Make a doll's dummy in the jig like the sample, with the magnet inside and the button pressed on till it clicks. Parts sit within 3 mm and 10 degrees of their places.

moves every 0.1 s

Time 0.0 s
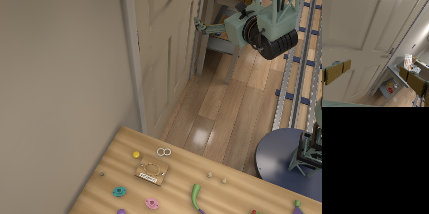C556 R555648467468530590587472541176e555508391

R500500500500500500460
R497501494499501501460
R493503486496502502460
R486505474492506505460
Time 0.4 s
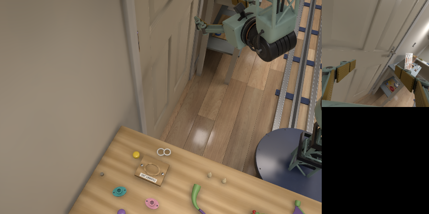C556 R553649463469533589588475540142e556507388

R481507463487509508460
R476509454483512510460
R475510451479513511460
R475510452476514512460
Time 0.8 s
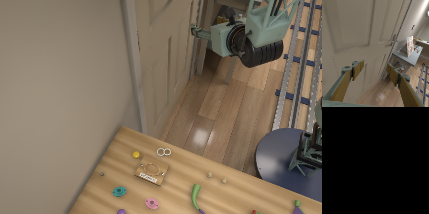C556 R543653445478548585596497527084e565496374

R475510453475514512460
R476509455474513511460
R476509456474512510471
R478508458474511510500
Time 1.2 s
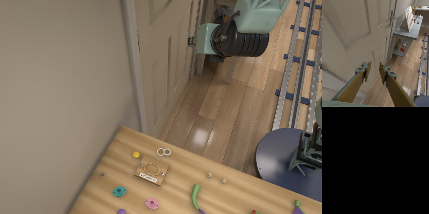C556 R533657426484569570598519504034e575485372

R478508459475511510500
R478508461475511510500
R478508461475511509500
R478507461475511509500
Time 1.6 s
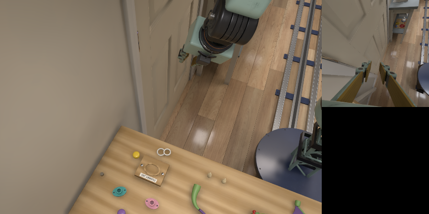C556 R524660409483586549593530480034e581479374

R479507460475511508500
R478508459475511508500
R477509459475510509500
R477508458475510509500
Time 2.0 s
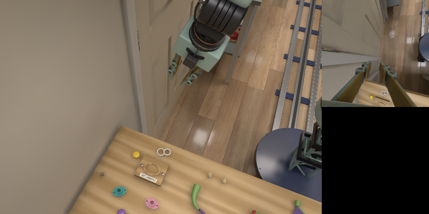C556 R516663394479594527586531459034e583477377

R478508458475511509500
R479508460476510508500
R481508464479509507500
R483507467481508507500
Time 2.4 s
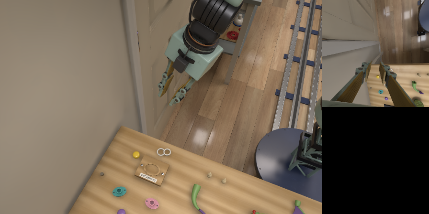C556 R507666377471596503574525438034e581478380

R482509463481509507500
R478510457479510509500
R475510452478511510500
R474510452478511510500
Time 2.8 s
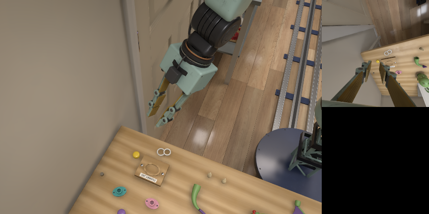C556 R498670359460590484561514422034e575484378

R475510455480510510500
R479509459483509510500
R484507468488506508500
R489505479492504506500
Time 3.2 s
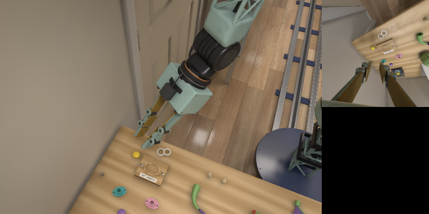C556 R488673341446579471549502413034e568493372

R494503489495501504500
R498502496497500502500
hold
hold
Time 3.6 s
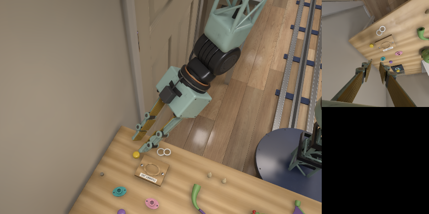C556 R487674339444577469548500412034e566495370

R495505492499500501500
R487510483499500502500
R479517472499499503500
R475520466498499504500
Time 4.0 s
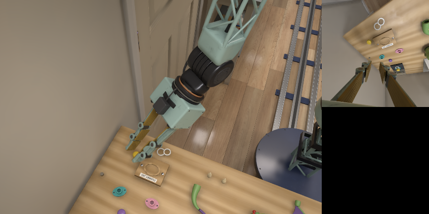C556 R481678331442575468549500413034e563501366

R473523461497499504500
R472526461497499504500
R476528466498500505500
R481528473498500504500
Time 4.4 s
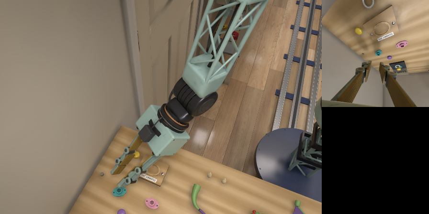C556 R470690317439571465550500413034e555515356

R489525484
R495520494499500502500
R500512499
R501506500
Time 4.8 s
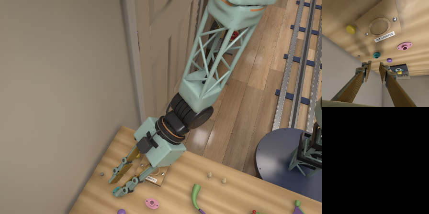C556 R468696314438570464550500413034e551524352

hold
hold
hold
R498507499
R498513498
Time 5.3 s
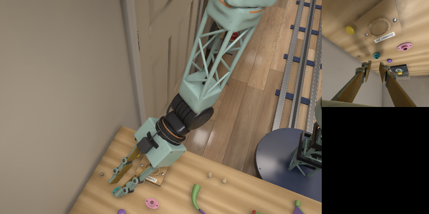C556 R468697314438569464550500413034e550525352

R498517499
R500513500
R500509500
R500505500
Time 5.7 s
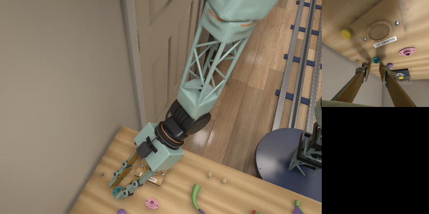C556 R467703313438569464550500413034e548530351

hold
hold
R500500500500500500467
hold
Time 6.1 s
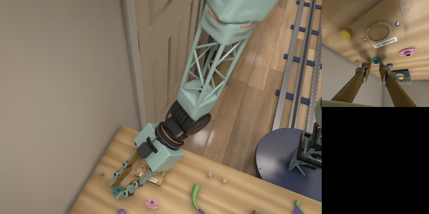C556 R467704313438569464550500413034e548531351

hold
hold
hold
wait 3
R502491501500503500500
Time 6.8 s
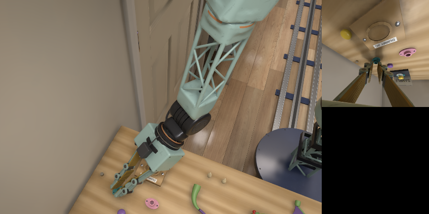C556 R467704313438569464550500413018e548531351

R505483503500507500500
R513479507501512500500
R520483512501516500500
R526489516501519500500
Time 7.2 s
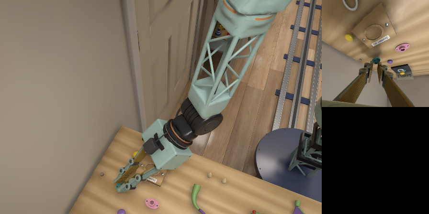C556 R472697316433569472537499407018e553523347

R529494519501520500500
R529499519502521500500
R530501519502521500500
R530502519502521500500
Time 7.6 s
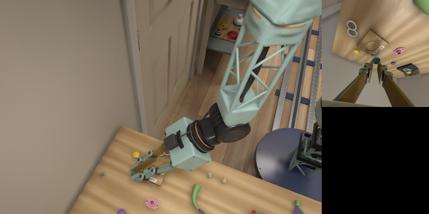C556 R484695324429569490512498401018e558519338

R529503519502520500500
R523506515502517500500
R515508510503512500500
R507508504502507500500
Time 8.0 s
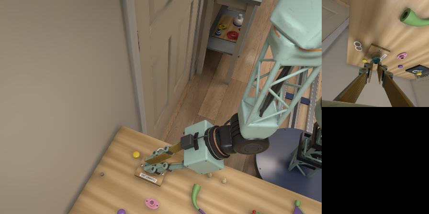C556 R493696329428569505491498400018e562521328

R503504501
hold
R500501500
hold
hold
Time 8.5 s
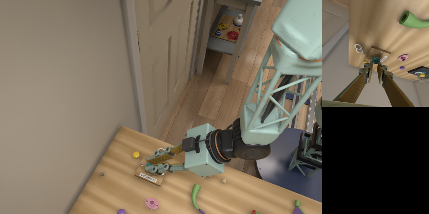C556 R494698330428569509487499401018e562522326

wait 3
R500500500499500500500
R500500500497500500500
R500503500
R500505500
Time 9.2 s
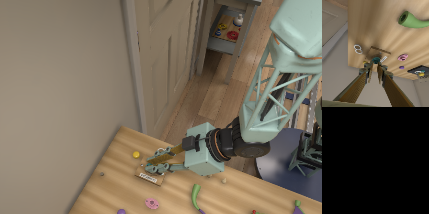C556 R494699330428569507487497401018e561522327

R500506500
R500504500
R500504500
R500504500
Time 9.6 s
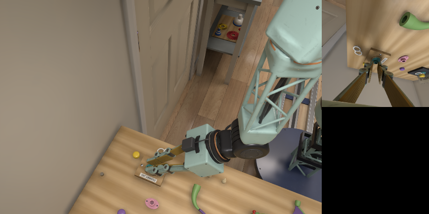C556 R494701330428569507487497401018e560524327

hold
hold
R500501500500500500510
hold
hold
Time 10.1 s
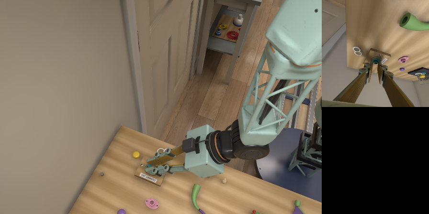C556 R494701330428569507487497401024e560525326

hold
hold
hold
R497492500
R493484500500501500496
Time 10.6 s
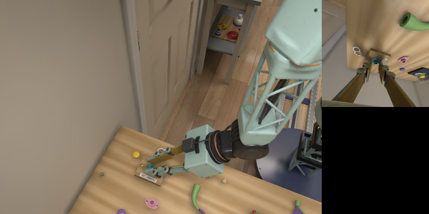C556 R494700330428569507487497401028e560524327

R479482499500504499500
R464487497501506499500
R452493495501507500500
R448496495501508500500
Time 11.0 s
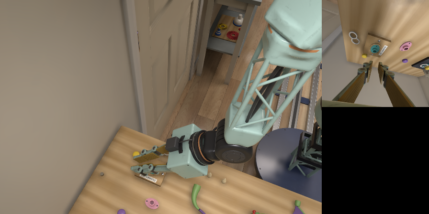C556 R481695329429569513480498402024e562520329

R447499495501508500500
R447501495501507500500
R453503495501506501500
R459506496501506501500
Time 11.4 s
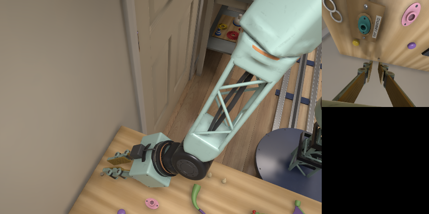C556 R459695327432570522470500405024e558527329

R472509497501504502500
R484511498500502502500
R494509499500500502500
R498505500
